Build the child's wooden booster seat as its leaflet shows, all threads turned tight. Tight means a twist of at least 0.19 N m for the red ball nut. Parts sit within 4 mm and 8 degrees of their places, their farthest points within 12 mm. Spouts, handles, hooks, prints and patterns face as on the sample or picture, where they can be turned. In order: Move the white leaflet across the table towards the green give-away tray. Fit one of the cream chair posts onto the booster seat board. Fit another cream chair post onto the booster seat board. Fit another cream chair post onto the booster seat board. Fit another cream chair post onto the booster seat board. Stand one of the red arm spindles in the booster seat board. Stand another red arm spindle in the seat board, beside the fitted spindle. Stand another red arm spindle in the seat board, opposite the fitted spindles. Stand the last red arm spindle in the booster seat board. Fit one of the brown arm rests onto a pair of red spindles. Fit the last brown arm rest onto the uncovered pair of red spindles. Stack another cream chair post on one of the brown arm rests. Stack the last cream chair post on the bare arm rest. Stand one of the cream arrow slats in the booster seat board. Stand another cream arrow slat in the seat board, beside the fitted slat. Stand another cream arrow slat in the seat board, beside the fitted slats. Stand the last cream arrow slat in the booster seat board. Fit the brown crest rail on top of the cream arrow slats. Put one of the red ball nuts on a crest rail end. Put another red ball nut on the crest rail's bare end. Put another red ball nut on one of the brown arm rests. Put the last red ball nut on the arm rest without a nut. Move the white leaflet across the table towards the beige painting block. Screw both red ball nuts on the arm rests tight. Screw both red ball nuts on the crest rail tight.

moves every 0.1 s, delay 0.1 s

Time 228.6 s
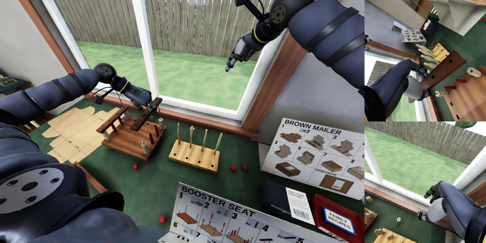C546 R545548373465592515531497595025t515519624i515574625m506543574r490540566l478539560e596533278 L458600364512595528406502534032t515477624i523430625m506430625r490457556l478458551e381556302 E524546

L500522499t500489498i500504499m500506498
L500525499t501484496i499506499m500508497
L500525499t501483496i499507499m500509497r500499499
L500525500t500488497i499504499m500507498
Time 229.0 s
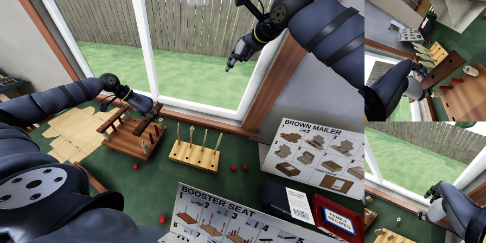C546 R545548373465592515531497595025t515519624i515574625m506543574r490540566l478539560e596533278 L458609364512595528406502534031t515476624i523430625m506430625r490458557l478458552e381557302 E524546

L500525500
L500524499t500490498i500504499m500506498l500500499
L500521499
L500517499t500488498m499507498
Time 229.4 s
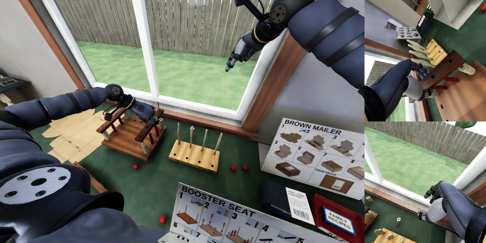C546 R545548373465592515531497595025t515519624i515574625m506543574r490540566l478539560e596533278 L458620364512595528406502534031t515476624i523430625m507430625r490457556l478458551e381559303 E524546

L500509499
hold
hold
L500499500t501490498m500506498
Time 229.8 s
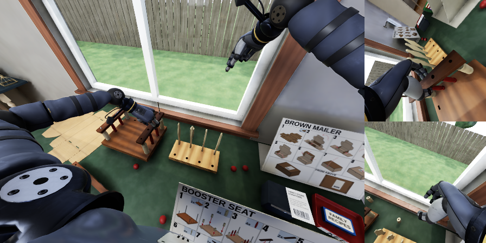C546 R545548373465592515531497595025t515519624i515574625m506543574r490540566l478539560e596533278 L458623364512595528406502534031t515476625i524430625m506430625r490457556l478458551e381560303 E524546

Lt501491498i500503500
Lt500492498m500505498
L501500500
L501500500501500500500l501500501
L501500500502500500500
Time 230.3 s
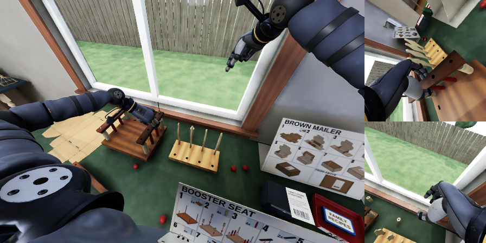C546 R545548373465592515531497595025t515519624i515574625m506543574r490540566l478539560e596533278 L459623364512595528406502534032t515477624i524430625m506430625r490457556l478458551e382560303 E524546

L500501499t500490498
L500504499t500489498i499504499m500506498
L500506500
L500507500
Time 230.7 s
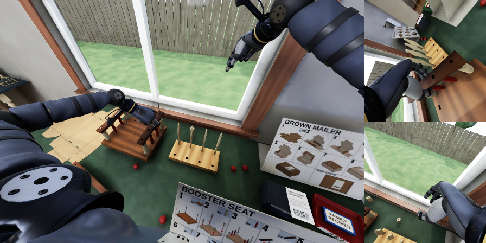C546 R545548373465592515531497595025t515519624i515574625m506543574r490540566l478539560e596533278 L459624364512595530406501534032t515477624i524430625m506430625r490457556l478458551e381560303 E524546

L500506500
L500505500e501499502
L500504499e501498502
Le500497501
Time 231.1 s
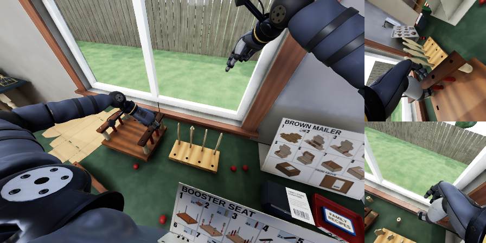C546 R545548373465592515531497595025t515519624i515574625m506543574r490540566l478539560e596533278 L458628364512595530406501534031t515476624i523430625m506430625r490457556l478458551e382560304 E524546

hold
hold
hold
L501503500499500501500
